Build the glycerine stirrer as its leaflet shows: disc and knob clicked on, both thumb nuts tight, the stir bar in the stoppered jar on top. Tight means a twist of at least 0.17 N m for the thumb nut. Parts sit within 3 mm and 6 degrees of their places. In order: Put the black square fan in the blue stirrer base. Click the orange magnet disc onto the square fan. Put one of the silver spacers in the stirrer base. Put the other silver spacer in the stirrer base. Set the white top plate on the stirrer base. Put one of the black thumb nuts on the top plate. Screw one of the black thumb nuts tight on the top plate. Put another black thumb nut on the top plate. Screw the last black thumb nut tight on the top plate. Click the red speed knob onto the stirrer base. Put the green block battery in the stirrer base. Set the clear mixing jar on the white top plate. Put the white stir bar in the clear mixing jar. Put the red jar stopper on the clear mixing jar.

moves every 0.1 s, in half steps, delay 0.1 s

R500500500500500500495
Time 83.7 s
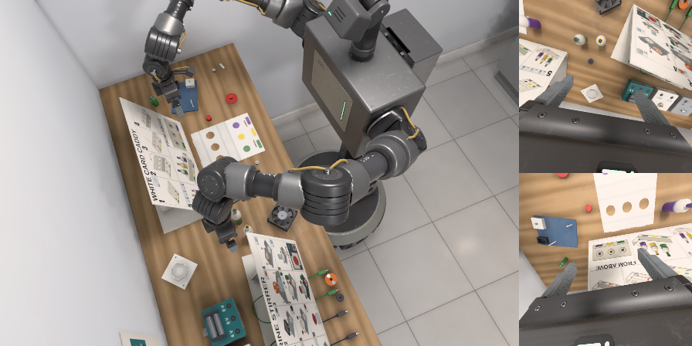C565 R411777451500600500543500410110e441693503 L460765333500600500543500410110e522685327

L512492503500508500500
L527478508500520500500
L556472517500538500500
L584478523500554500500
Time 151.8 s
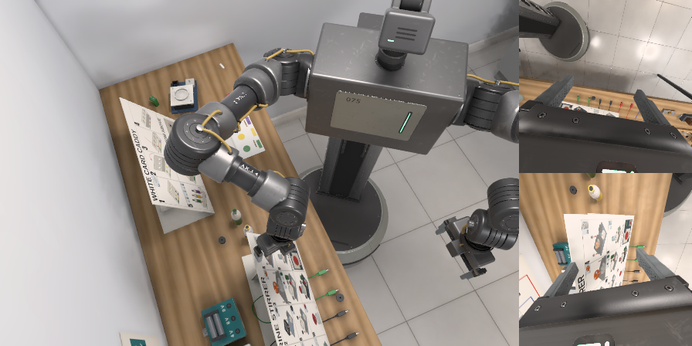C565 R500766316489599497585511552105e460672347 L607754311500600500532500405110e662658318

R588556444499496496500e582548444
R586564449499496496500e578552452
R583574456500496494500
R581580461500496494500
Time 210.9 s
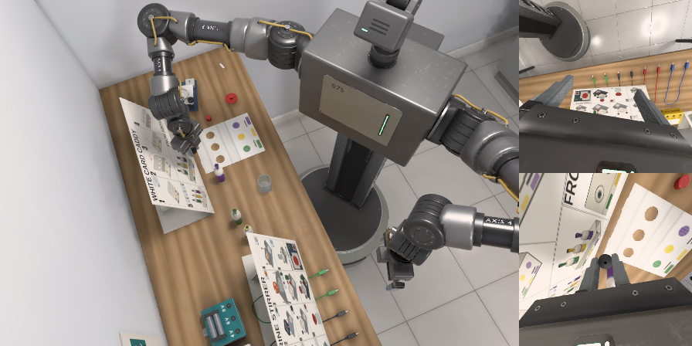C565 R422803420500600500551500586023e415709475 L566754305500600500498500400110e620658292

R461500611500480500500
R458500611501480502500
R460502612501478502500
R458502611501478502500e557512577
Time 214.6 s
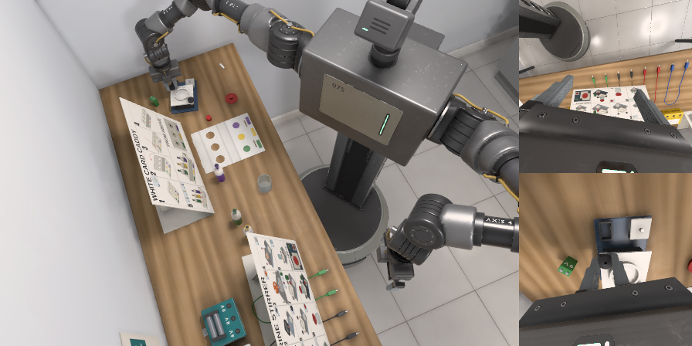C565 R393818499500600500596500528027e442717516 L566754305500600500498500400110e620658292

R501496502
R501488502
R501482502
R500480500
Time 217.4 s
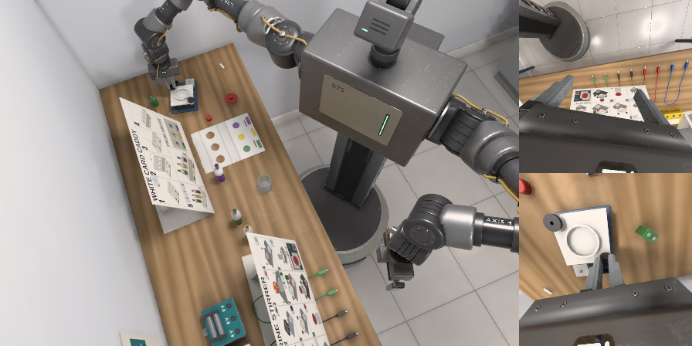C565 R393816499500600500403500474012e438706513 L566754305500600500498500400110e620658292

R500508500500590500500
R500508500499616498500
R500508500499620498500e503516505
R500508500500620500500e506520508
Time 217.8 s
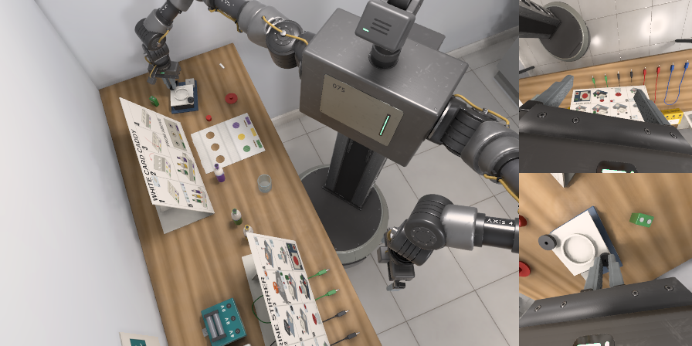C565 R393816499500600500406500533012e438708513 L566754305500600500498500400110e620658292

R500508500500620500500
R500508500500622500500
R500508500500620500500
R500508500500620500500e506520505
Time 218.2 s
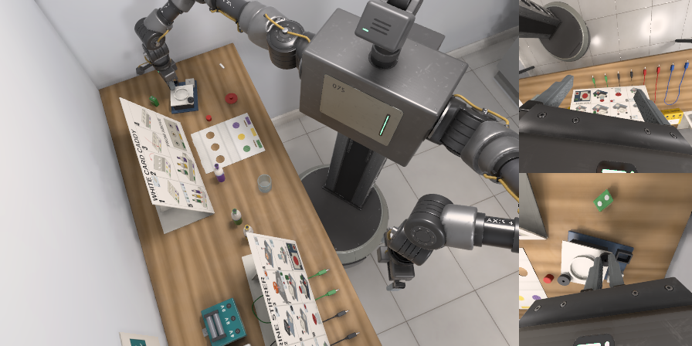C565 R393816499500600500452500588012e439710514 L566754305500600500498500400110e620658292

R500508500499622498500
R502508499499620498500
R502508499500622500500
R503508500500620500500e510518507
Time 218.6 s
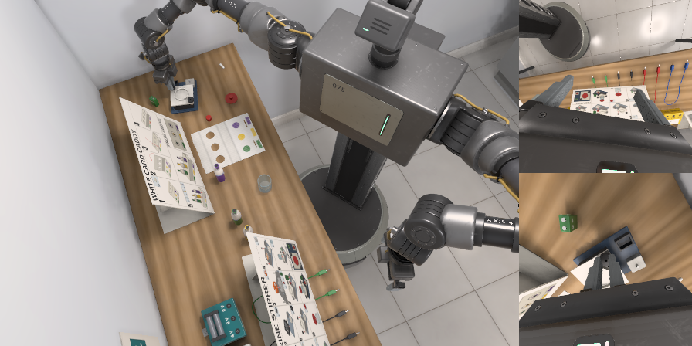C565 R392816499500600500542500591013e441713516 L566754305500600500498500400110e620658292

R502508499499620498500e512524506
R502508499499620498500e508528504
R502508499499620498500
R502508499500622500500
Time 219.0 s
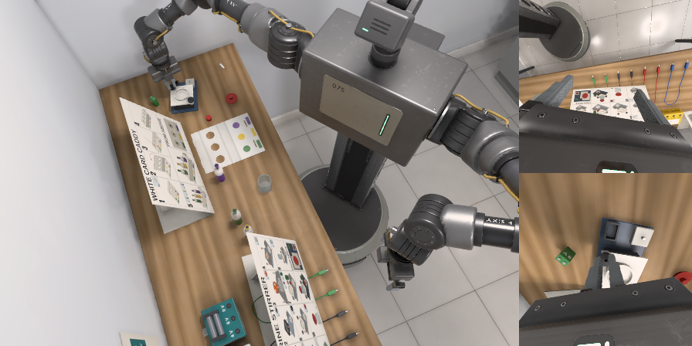C565 R392816499500600500595500531012e442717517 L566754305500600500498500400110e620658292

R502508499500622500500e511524505
R500508497500620500500e510528503
R500508497499620498500e508518501
R500508497497622500500e500508500
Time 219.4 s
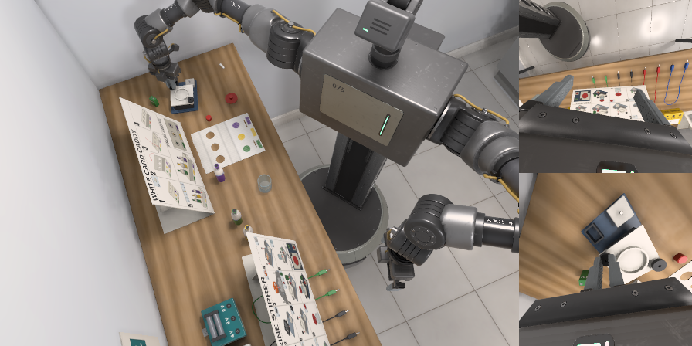C565 R393816499500600501591500460012e444721517 L566754305500600500498500400110e620658292

R500508497500622500500e503498500
R499508498500620500500e503504500
R499508498500620500500e499500498
R499508498499620498500
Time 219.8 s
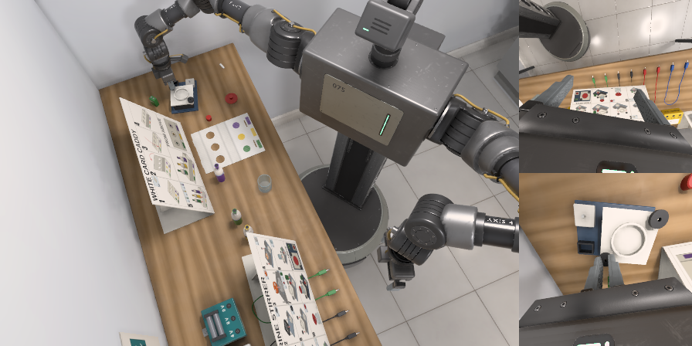C565 R393816499500600500521500402012e444721518 L566754305500600500498500400110e620658292

R499506498500614500500
R499500498500574500500
R499494498498524501500e503494505
R499492498498460501500
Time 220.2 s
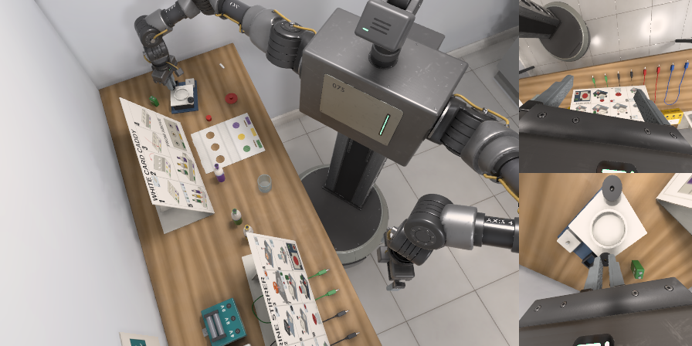C565 R393816499500600500461500408012e444723518 L566754305500600500498500400110e620658292

R502494499500412500500
R502498499500388500500
R501500502500384500500
R500500500500382500500
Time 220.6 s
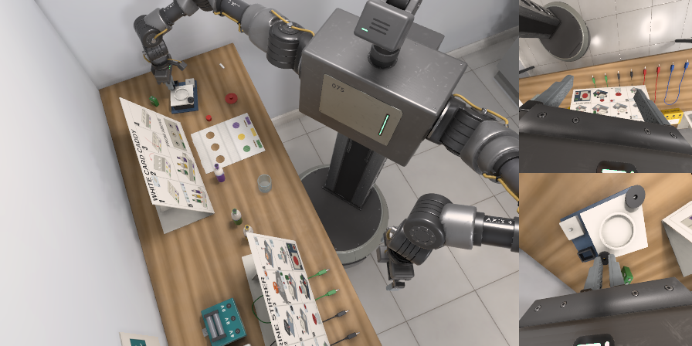C565 R393815499500600500518500402012e443717517 L566754305500600500498500400110e620658292

R500500500500380500500e495482496
R500500500500382500500
R500500500500382500500
R500500500500382500500e495484493
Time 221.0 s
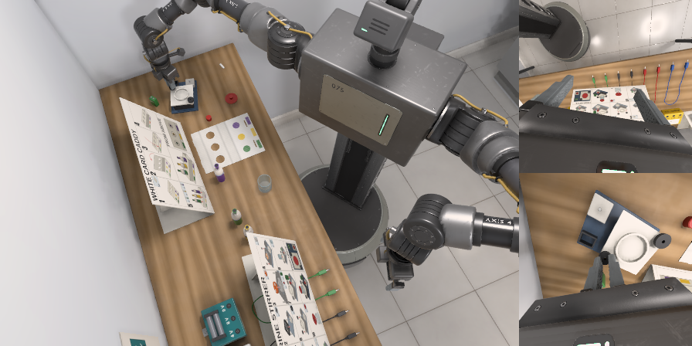C565 R392815499500600500579500439012e442714516 L565754305500600500498500400110e620658292

R500500500500382500500
R500500500500384500500
R503500500500382500500e495486496
R500500500500382500500
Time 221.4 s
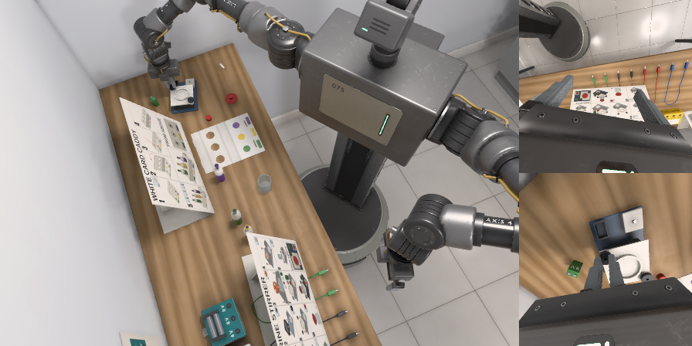C565 R393815499500600500596500527012e440710515 L566754305500600500498500400110e620658292

R500498500498380501500
R500500500498380501500e498492497
R500500500500382500500
R500500500500384500500
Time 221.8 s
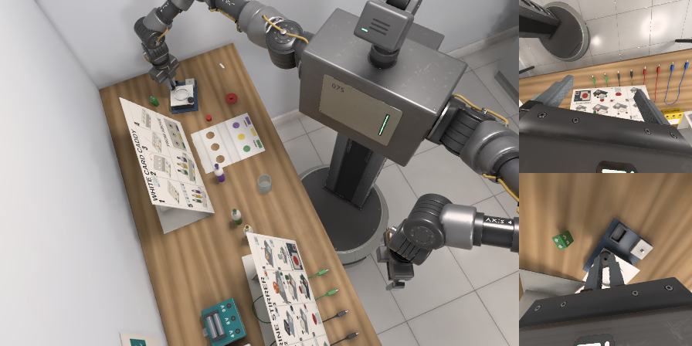C565 R393815499500600500544500590012e439708514 L566754305500600500498500400110e620658292

R500500500500382500500
R500500500498382501500
R502500499500382500500e497494500
R500498500500380500500
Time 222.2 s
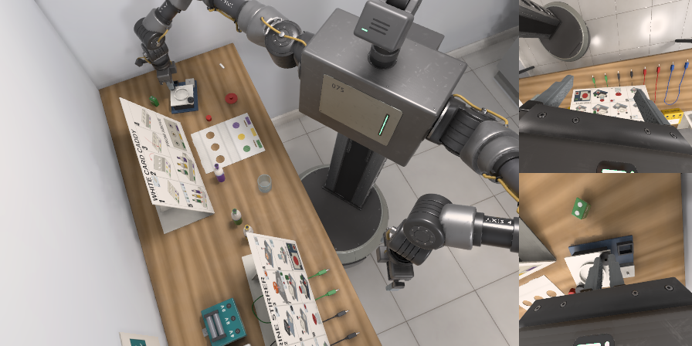C565 R393815499500600500474500596012e437705513 L566754305500600500498500400110e620658292

R500498500500382500500
R501500502500380500500
R500500500498384501500
R500500500498382501500e498494497
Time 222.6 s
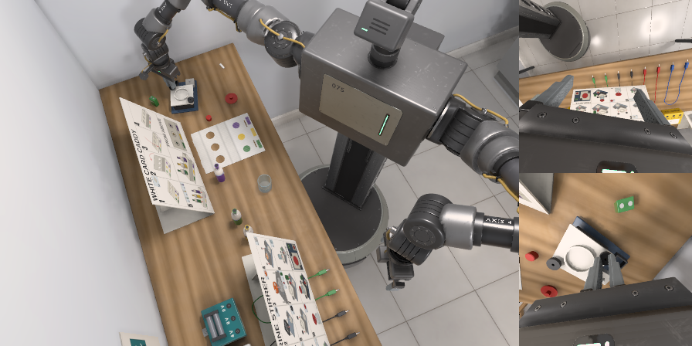C565 R393815499500600500407500536012e436703511 L566754305500600500498500400110e620658292

R500500500500388500500
R500500500500428500500
R500500500500470500500
hold
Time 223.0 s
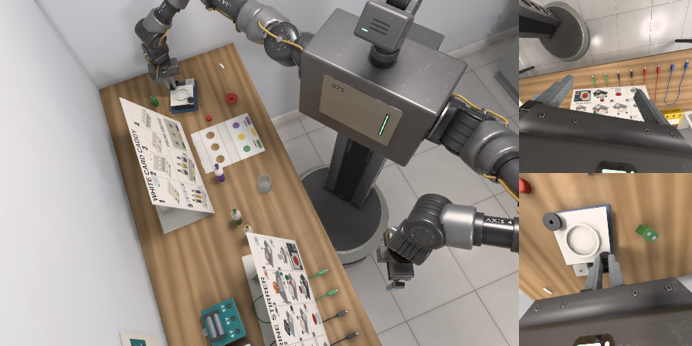C565 R393815499500600500403500475012e436702511 L566754305500600500498500400110e620658292

hold
R502508499
R502514499500508500500
R500512500500548500500
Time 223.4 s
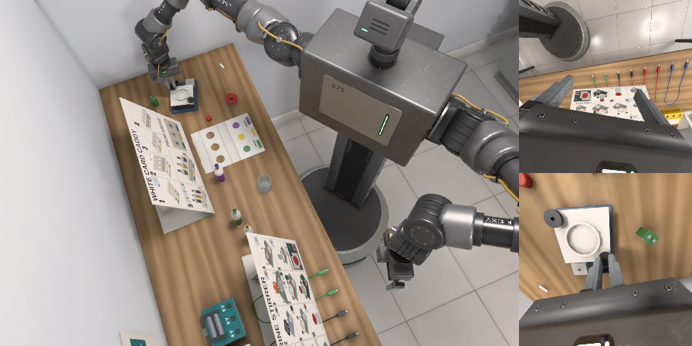C565 R393816499500600500404500473012e436702510 L566754305500600500498500400110e620658292

R500508500500590500500
R500508500500614500500e502514503
R500508500499620498500e505514507
R500508500500620500500e505514507
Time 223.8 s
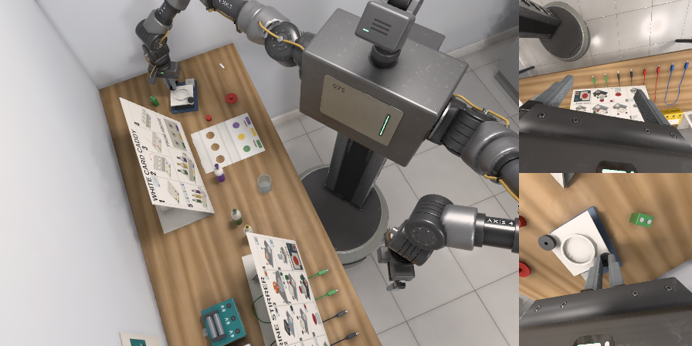C565 R393816499500600500403500523012e436703511 L566754305500600500498500400110e620658292

R500508500500620500500e502510503
R501508502500620500500e503510505
R501508502500618500500e504512502
R501508502500618500500e505512504
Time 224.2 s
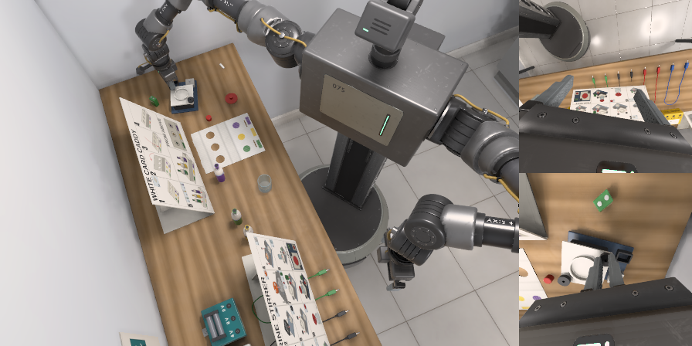C565 R392816499500600500452500588012e437705512 L566754305500600500498500400110e620658292

R503508500499622498500e502510503
R502508499499620498500e501514504
R502508499500620500500e503512505
R503508500500620500500e505514507
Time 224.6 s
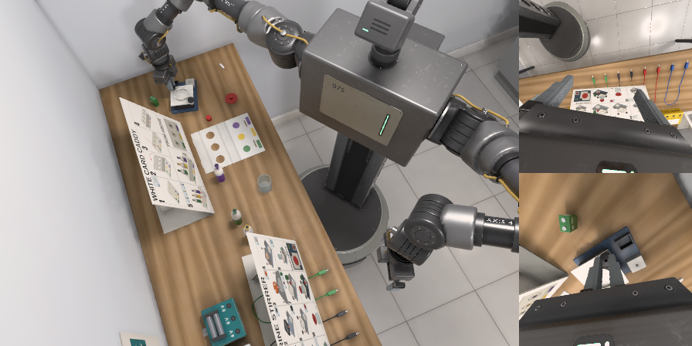C565 R392816499500600500542500591013e438708514 L566754305500600500498500400110e620658292

R503508500499620498500e502512503
R502508499499620498500e501514502
R502508499499620498500e502516503
R502508499500620500500e503518505
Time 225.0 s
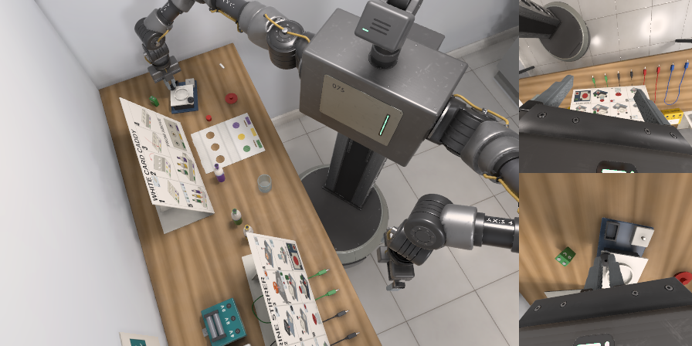C565 R392816499500600500595500530012e440710515 L566754305500600500498500400110e620658292

R502508499500620500500e505514504
R500508497499620498500e507516503
R500508497499622498500e504520502
R500508497500620500500
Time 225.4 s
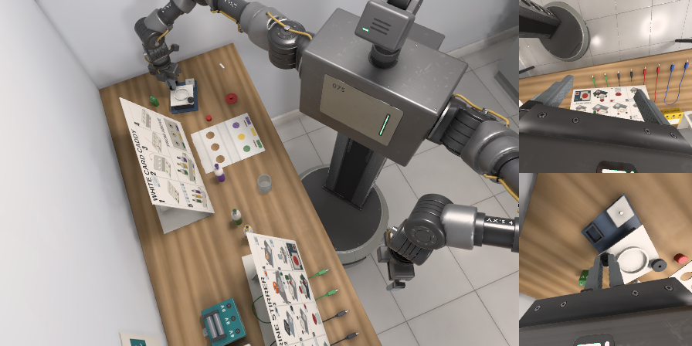C565 R393816499500600500587500450012e441714516 L566754305500600500498500400110e620658292

R499508498500620500500
R500508500500620500500
R500508500500620500500e508524504
R500508500500622500500e508528504
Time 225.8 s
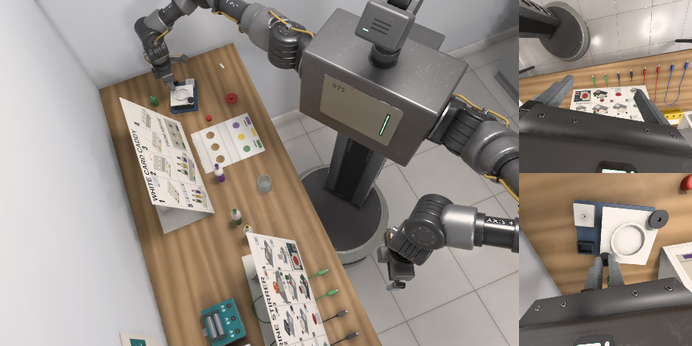C565 R393816499500600501521500402012e442717517 L566754305500600500498500400110e620658292

R500506500498612501500e509526506
R500500500500574500500
R500494500500524500500
R500492500500460500500
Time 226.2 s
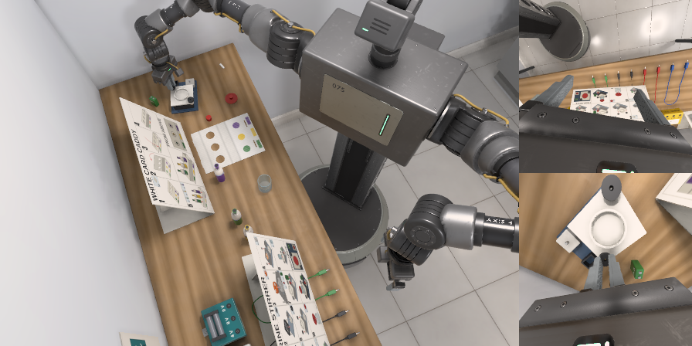C565 R393816499500600500459500409012e443720517 L566754305500600500498500400110e620658292

R500496500500412500500
R502498499500386500500e489482495
R502500499500382500500
R500500500500382500500
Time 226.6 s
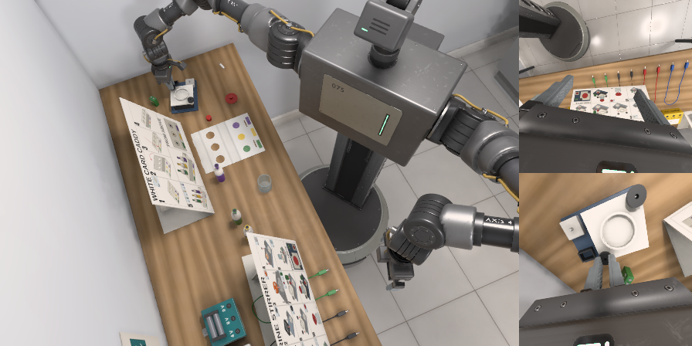C565 R393815499500600500508500400012e443717517 L566754305500600500498500400110e620658292

R498500501500384500500e495486496
R500500500500382500500
R500500500500382500500
R502500499500380500500
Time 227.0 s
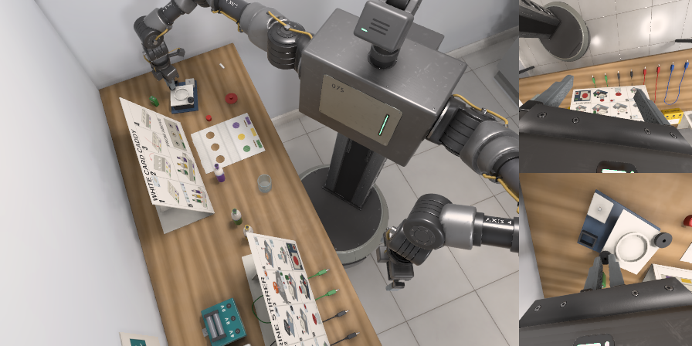C565 R392815499500600500579500439012e442714516 L565754305500600500498500400110e620658292

R500498500500382500500e492488496
R500500500500382500500
R500500500500382500500
R501500502500380500500
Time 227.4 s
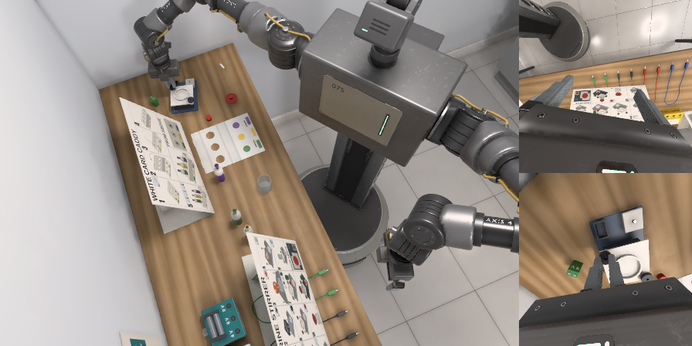C565 R392815499500600500596500527012e440709515 L566754305500600500498500400110e620658292

R500500500500382500500e494490495
R502500499500384500500
R499500498500380500500
R500500500500380500500
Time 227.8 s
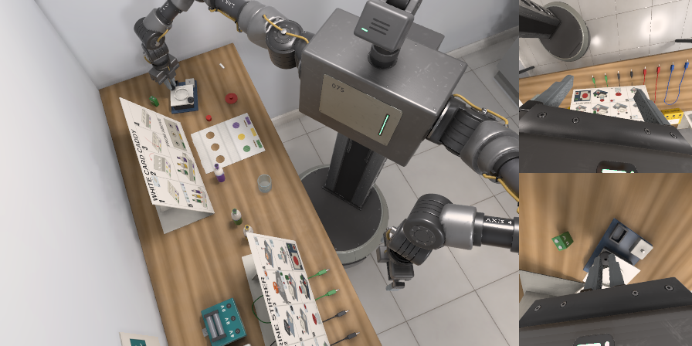C565 R393815499500600500544500590012e438707513 L566754305500600500498500400110e620658292

R500500500498382501500e498492497
R501498502500382500500
R501498502500384500500
R502500499500380500500e495494493
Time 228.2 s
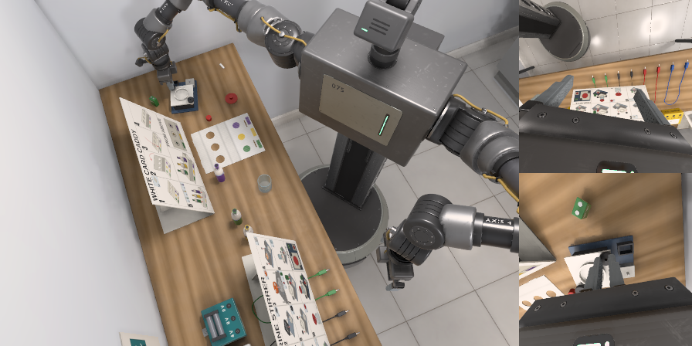C565 R393815499500600500464500593012e437705512 L566754305500600500498500400110e620658292

R500500500500382500500
R500500500500380500500
R500498500500382500500
R500500500500382500500e498492497
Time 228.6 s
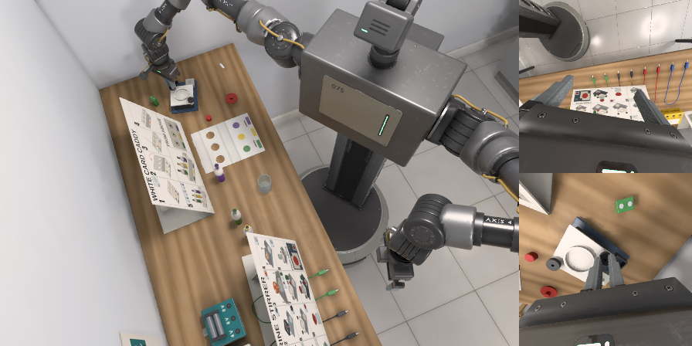C565 R393815499500600500406500535012e436703511 L566754305500600500498500400110e620659292

R500500500499390498500
R500500500499426498500
hold
hold
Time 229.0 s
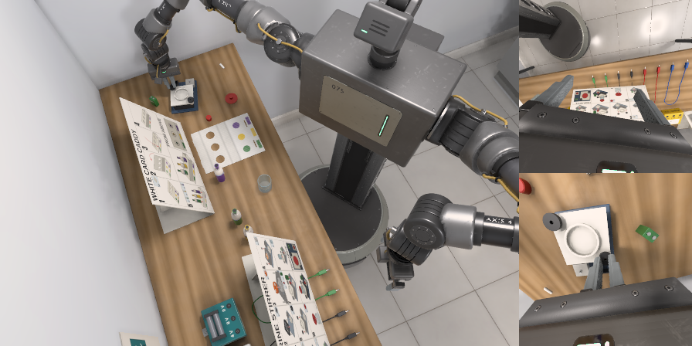C565 R393815499500600500403500475012e436702510 L566754305500600500498500400110e621659293

hold
R502508499
R502514499500508500500
R500512500500546500500
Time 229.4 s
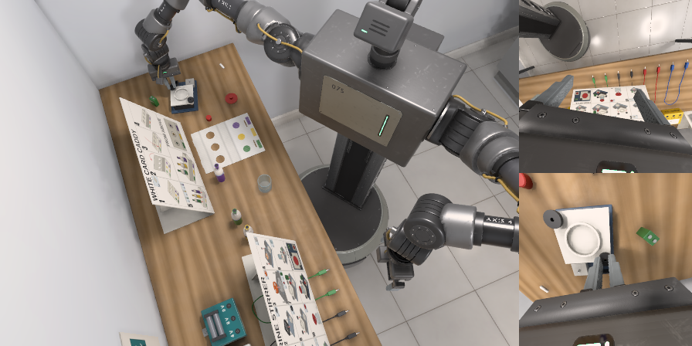C565 R393816499500600500403500474012e435702510 L566754305500600500498500400110e621659293

R500508500500588500500
R500508500500614500500e505512507 Le499500498
R500508500500618500500e505514507
R500508500500622500500e503514505
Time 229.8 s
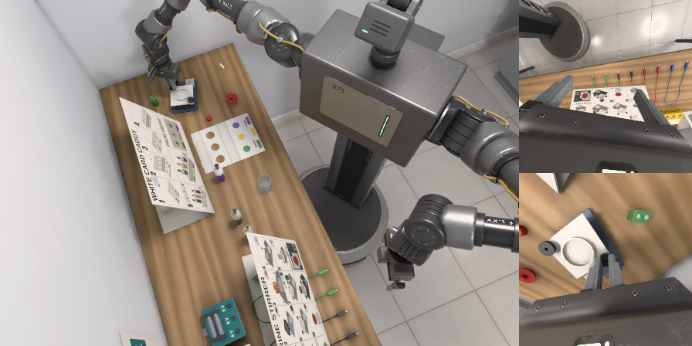C565 R393816499500600500406500533012e436703511 L566754305500600500498500400110e620659292

R501508502500620500500e503512505
R501508502500618500500
R501508502499618498500
R502508499499620498500
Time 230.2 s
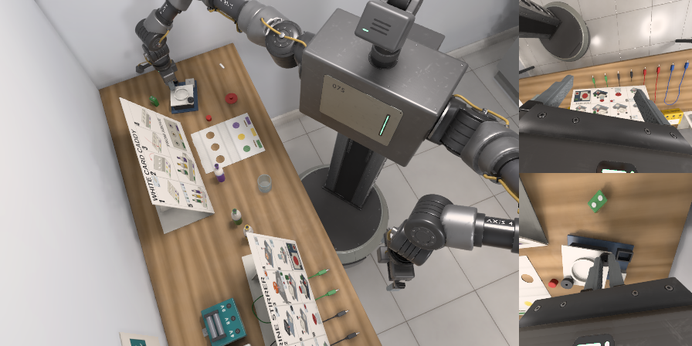C565 R392816499500600500470500595012e437706512 L566754305500600500498500400110e620659292

R502508499500622500500
R503508500502620499500e503516505
R503508500499620498500
R502508499499620498500
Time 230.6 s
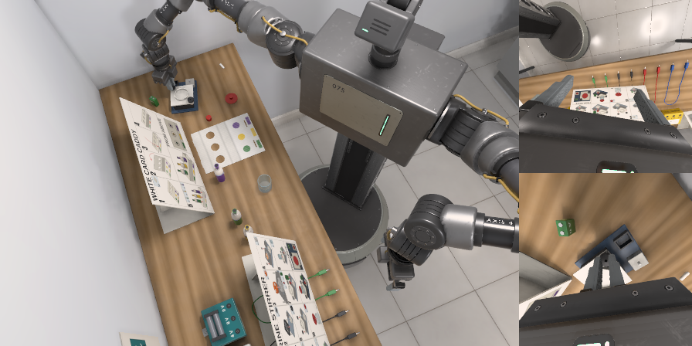C565 R392816499500600500541500591012e438707513 L566754305500600500498500400110e620659292

R500508500500622500500
R500508500500620500500e505516504
R500508500500620500500e506516505
R500508500499620498500e505518504
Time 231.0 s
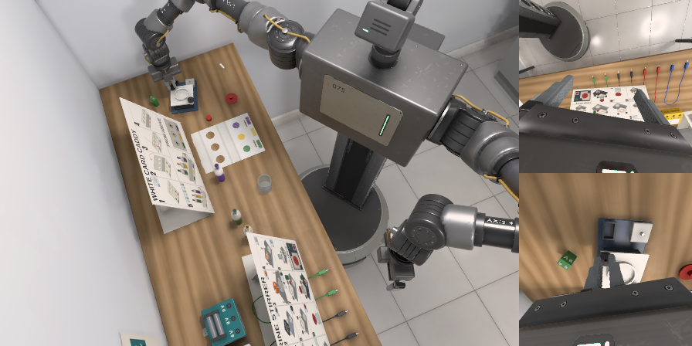C565 R393816499500600500596500530012e439709514 L566754305500600500498500400110e620659292

R500508500499620498500e505518504
R502508499500620500500e503518505
R502508499500618500500e506518505
R500508500500620500500
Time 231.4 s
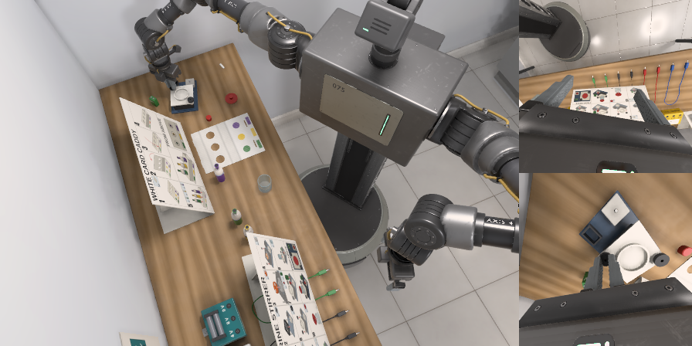C565 R393816499500600500587500450012e440712515 L566754305500600500498500400110e620658292

R500508500499622498500
R500508500499620498500
R500508500500620500500e505524504
R500508500500620500500e509528506
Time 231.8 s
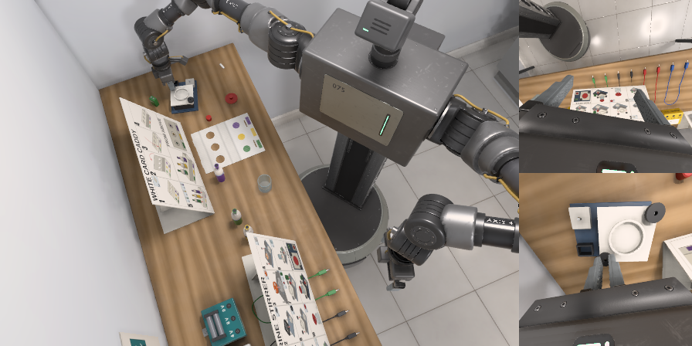C565 R393816499500600500521500402013e441715516 L566754305500600500498500400110e620658292

R500506500500612500500e508526504
R500500500500574500500
R500494500500524500500
R500492500500462500500
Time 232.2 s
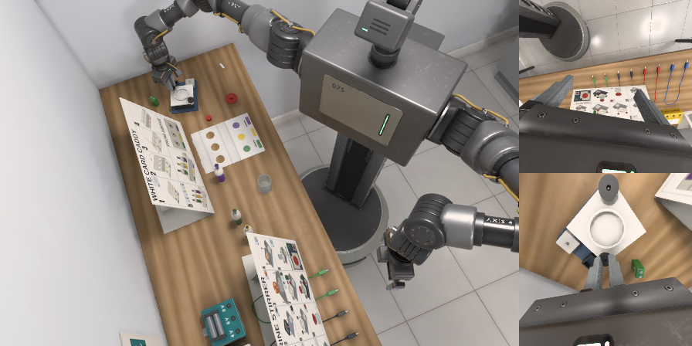C565 R392816499500600500460500408012e443720517 L565754305500600500498500400110e620659292

R502494499500412500500
R502498499500386500500
R500500500500382500500e495482496
R500500500500382500500
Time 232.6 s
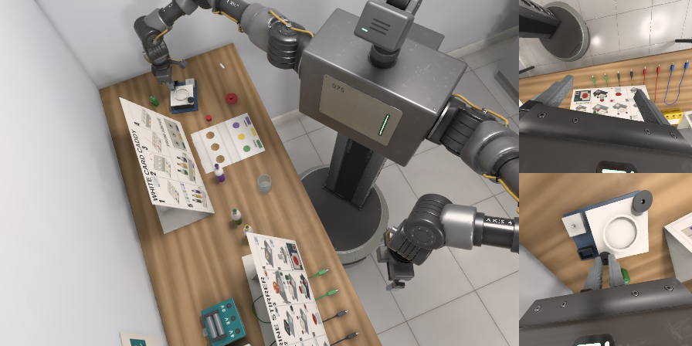C565 R393815499500600500518500402012e442716517 L566754305500600500498500400110e620658292

R500500500499380498500
R500500500500382500500e495486496
R500500500500382500500
R500500500500384500500
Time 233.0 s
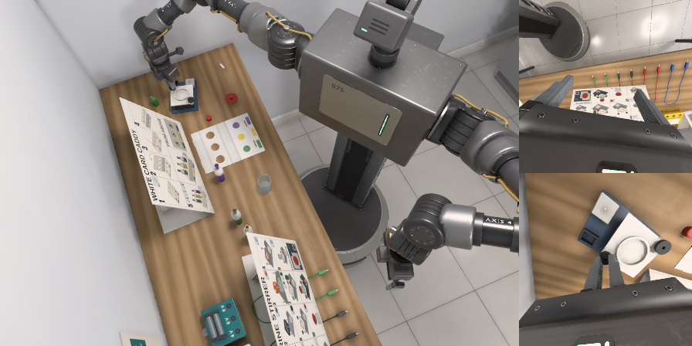C565 R393816499500600500590500456012e441712516 L566754305500600500498500400110e620659292

R500500500500382500500
R500500500500382500500
R500500500500380500500e497492495
R500500500500380500500
